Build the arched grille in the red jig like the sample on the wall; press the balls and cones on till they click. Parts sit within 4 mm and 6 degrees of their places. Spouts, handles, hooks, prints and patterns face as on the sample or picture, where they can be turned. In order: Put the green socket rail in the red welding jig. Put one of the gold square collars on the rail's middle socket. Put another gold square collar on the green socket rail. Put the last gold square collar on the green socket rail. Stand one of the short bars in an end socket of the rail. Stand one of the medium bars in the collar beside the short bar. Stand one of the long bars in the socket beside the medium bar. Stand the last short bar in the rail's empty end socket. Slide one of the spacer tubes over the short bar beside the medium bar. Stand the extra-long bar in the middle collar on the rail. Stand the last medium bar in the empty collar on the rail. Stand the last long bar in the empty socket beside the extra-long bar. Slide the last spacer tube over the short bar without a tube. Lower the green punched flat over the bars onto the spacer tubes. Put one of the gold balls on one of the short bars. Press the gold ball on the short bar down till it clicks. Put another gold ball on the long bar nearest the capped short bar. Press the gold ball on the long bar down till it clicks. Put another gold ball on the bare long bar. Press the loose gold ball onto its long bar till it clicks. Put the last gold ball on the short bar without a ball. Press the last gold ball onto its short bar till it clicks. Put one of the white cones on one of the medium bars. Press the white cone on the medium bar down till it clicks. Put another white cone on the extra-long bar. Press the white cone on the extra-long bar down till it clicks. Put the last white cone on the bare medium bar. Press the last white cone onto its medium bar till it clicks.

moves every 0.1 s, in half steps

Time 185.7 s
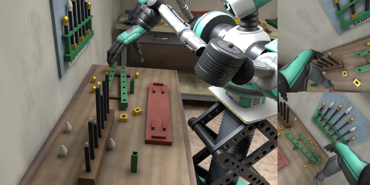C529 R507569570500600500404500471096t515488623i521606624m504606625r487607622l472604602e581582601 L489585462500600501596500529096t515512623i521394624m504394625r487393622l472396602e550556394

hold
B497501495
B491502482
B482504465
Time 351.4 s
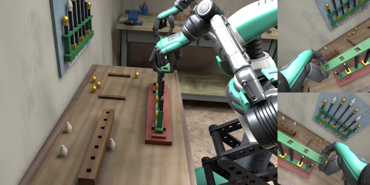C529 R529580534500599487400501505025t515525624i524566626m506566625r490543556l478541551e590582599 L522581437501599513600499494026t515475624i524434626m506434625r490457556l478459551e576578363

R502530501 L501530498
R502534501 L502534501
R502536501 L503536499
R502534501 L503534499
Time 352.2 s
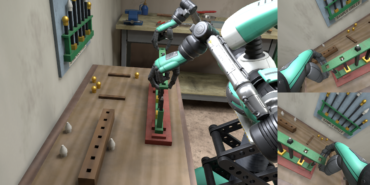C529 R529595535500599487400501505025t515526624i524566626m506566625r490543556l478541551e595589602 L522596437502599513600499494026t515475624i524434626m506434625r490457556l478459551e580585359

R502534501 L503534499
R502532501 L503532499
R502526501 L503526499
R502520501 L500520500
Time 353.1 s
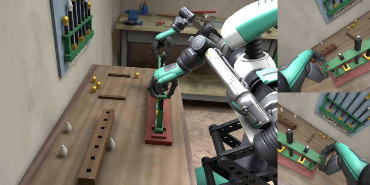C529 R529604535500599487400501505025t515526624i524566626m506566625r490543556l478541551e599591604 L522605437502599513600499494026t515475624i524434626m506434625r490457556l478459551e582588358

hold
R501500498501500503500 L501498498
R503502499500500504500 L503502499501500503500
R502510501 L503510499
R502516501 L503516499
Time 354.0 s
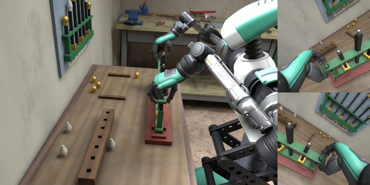C529 R529609535498599487400499505025t515526624i524566626m506566625r490543556l478541551e601593605 L522610437501599513600500494026t515475624i524434626m506434625r490457556l478459551e584590357

hold
hold
hold
R500512500 L500512500499500502500
R502526501 L500528500
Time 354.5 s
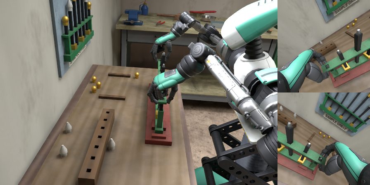C529 R529610535498599487400499506025t515526624i524566626m506566625r490543556l478541551e601593605 L522611437500599513600501494026t515475624i524434626m506434625r490457556l478459551e584590357

R502538501 L500538500
R502538501 L501538498
R503530499 L503530499
R502520501 L503520499
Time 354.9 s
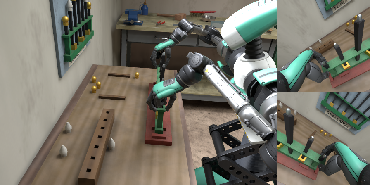C529 R529618535498599487400499506025t515525624i524566626m506566625r490543556l478541551e604595606 L522619437500599513600501494026t515475624i524434626m506434625r490457556l478459551e586592356

R502508501
L500500500
hold
hold
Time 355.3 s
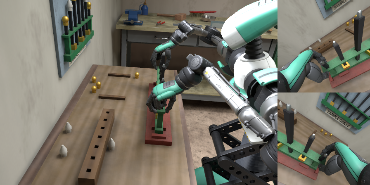C529 R529619535498599487400499506025t515526624i524566626m506566625r490543556l478541551e604595606 L522620437500599513600501494026t515475624i524435626m506434625r490457556l478459551e586593355

Ri498493498
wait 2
R500500500t500506499i500497499m500497499 L503502499t501494499i499504499m500502499
R500502500t501500500i501500500m500500501 Lt499500500i500501500m500501500
Rt500499500i501501500m500501500 Lt500501500i500499500m500499500
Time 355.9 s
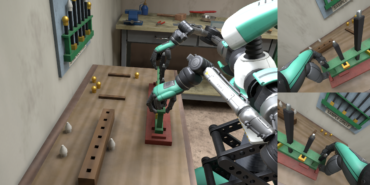C529 R529619535498599487400499506027t515524624i524567626m506567626r490543556l478541551e604595606 L523620437500599513600501494027t515476625i524434626m506433625r490457556l478459551e586593355

Rt500499500i500502500m500502500 L500502500498500499500t500502500i500498500m500498500
Rt500498500i500503500m500503499 Lt500502500i500498500m500497500
R500498500t500497500i500503500m500503500 L500498500t500503500i500497500m500497500
R500480500t500493500i500508500m500507500r500499504l500500502 L500480500t500506500i500492500m500493500r500501504l500500502e500488500
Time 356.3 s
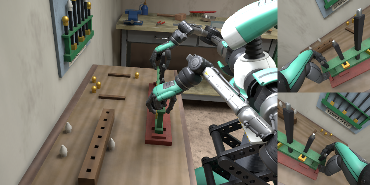C529 R529619535498599487400499506033t515522624i524570626m506570625r490543556l478541551e604596606 L523620437500599512600501494033t515479625i524431626m506430625r490457556l478459551e586593356

R503460499t500495500r500499503l500499503 L500460500t500504500l500501503
R503438499500500500500t500497500i499504500r500498507l501498506 L500438500r500502507l501502506
R500432500r500499504l500499503 L501430498502500501500
R494436504501498498500 L501428487505508503500r500500503l500500503
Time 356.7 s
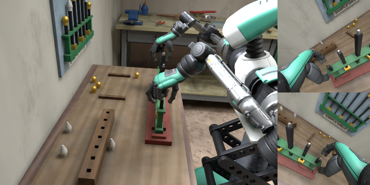C529 R529607535498599487400499505042t515518624i523575626m506575626r490541562l478540556e601592605 L522608437500599513600501493042t515482625i524424626m506425625r490459563l479461557e584589357

R490458511503498499500r500500502l500500502 L505436471509518504500r500500502l500500502
R476492528504498500500t500501500 L509444438515526507500r500500502l500500502
R459524549504496500500r500500502 L513452407518530508500
R446550568504496500500r500500502l500500502 L514462390518532508500e606538476
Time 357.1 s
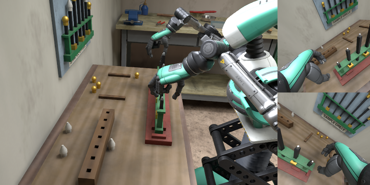C529 R523607542500599490400500503042t515518624i523575626m506575626r490541564l478540558e600592604 L524597423498597524597508476043t515482625i524424626m506425625r490459565l478461559e597592352

R440562576506496501500t500503500i500498500m500498500r500500502l501499502e525516507 L514466385518532508500r500501501l501500501e588538486
R438572577506496501500t500504499i500497499m500497499e519512507 L512470384518534508500e567532494
R437566574508496502500t500502500i500498500m500498500 L511466386519534511500e547520498
R439570573508496502500 L513472396515530509500e525514498
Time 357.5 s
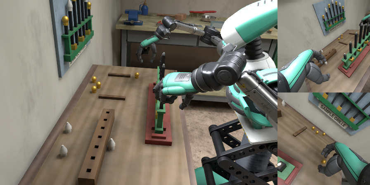C529 R510621558500600495400500500036t515521624i523573625m506573625r490541566l479539560e604596606 L526590400498593537588519457043t515482625i524424626m506425625r490460566l479461560e612598350

R440570571508496502500 L512476408514526509500
R449574562506496501500 L506484435511520505500
R459570549506496501500 L503490460505514503500
R476556528 L501496483502506501500
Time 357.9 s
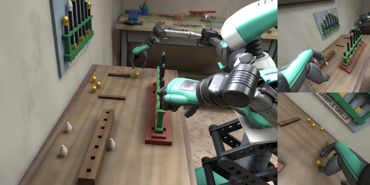C529 R500635570501600499400500497037t515521624i523573626m506573626r490541566l479539560e602598605 L527587388500590543581526447043t515482625i524424626m506425625r490460566l479461560e613599350

R490538511502498501500 L503498495
R500518500
hold
hold
hold
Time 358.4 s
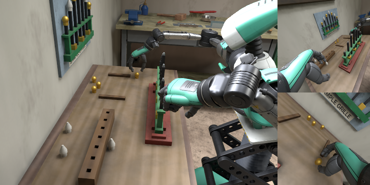C529 R500639570500600499400500496037t515521624i523573626m506573626r490541566l479539560e602599605 L527587388500590544581526448043t515482625i524424626m506425625r490460566l479461560e613599350

hold
R503510499
R503524499501500503500
R501534498
R500534500t500502500i500496500m500497500
